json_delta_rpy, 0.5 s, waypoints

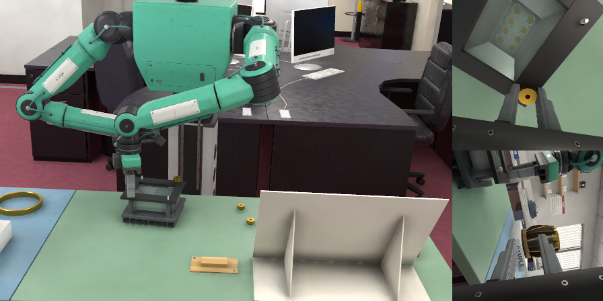R 301 -171 125, 100 0 0, 0 0 100, 30. L 544 -62 101, 0 0 -100, 91 41 0, 23. Base. Camera 2004 375 805, -93 -11 -35, -13 99 4

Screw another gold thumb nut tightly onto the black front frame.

{"right": {"position": {"x": 0.1, "y": 0.1, "z": 0.0}}, "left": {"position": {"x": 1.0, "y": 0.0, "z": 0.0}, "rotation": {"roll": -0.3, "pitch": 0.0, "yaw": -68.3}, "grip": 0.00}, "base": {"forward": -0.1, "left": 0.1, "turn_left": 0.0}}
